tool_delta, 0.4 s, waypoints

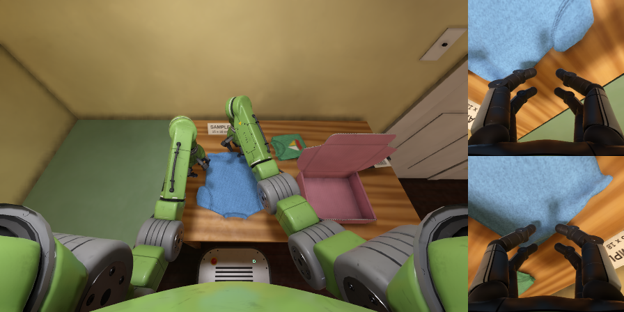R 18 671 463, 0 100 0, -73 0 68, 30, tips 19 -23 147, 18 23 147, -18 22 147, -18 -22 147. L -156 664 360, 0 100 1, -73 1 -68, 29, tips 18 22 147, 18 -23 147, -18 -23 147, -18 23 147. Base. Head 0 57. Camera 751, 0 84 54, 100 0 0

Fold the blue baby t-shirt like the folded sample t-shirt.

R563545510500501450501t500501500i500500500m500500500r500500500 L543538507500501550499t500500500i500500500m500500500r500500500 B500500500 E500500
